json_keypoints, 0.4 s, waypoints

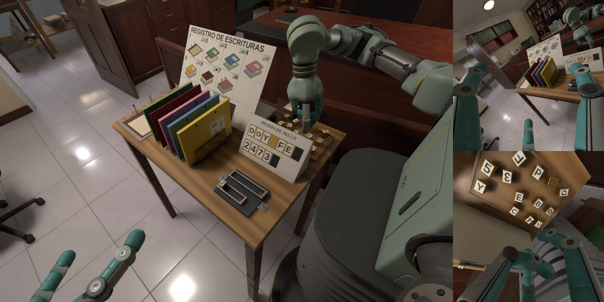R 356 -179 963, -21 11 -97, -98 2 22, 35, tips 0 28 103, 21 12 147, -21 12 147. L 434 389 1175, 54 -84 -7, -84 -54 -3, 142, tips 0 82 147, 71 -41 147, -71 -41 147. Camera 211 345 1411, 46 -51 -73, -80 -60 -8
{"right": {"points": [382.0, -192.1, 1079.0, 383.3, -179.4, 956.5, 329.4, -178.1, 968.6], "thumb": [0.0, 28.5, 102.8], "index": [21.1, 12.0, 146.7], "middle": [-21.0, 11.8, 147.1]}, "left": {"points": [368.4, 489.4, 1183.4, 365.7, 345.0, 1172.2, 501.7, 433.1, 1177.5], "thumb": [0.0, 82.0, 146.6], "index": [71.1, -41.0, 146.5], "middle": [-71.1, -41.0, 146.5]}}

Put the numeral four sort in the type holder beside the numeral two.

{"right": {"points": [400.6, -204.7, 1019.3, 377.0, -196.0, 898.7, 329.9, -178.6, 921.9], "thumb": [0.0, 28.5, 101.8], "index": [20.6, 12.6, 146.9], "middle": [-20.6, 11.6, 147.4]}, "left": {"points": [368.5, 489.5, 1183.4, 365.7, 345.1, 1172.1, 501.8, 433.1, 1177.4]}}
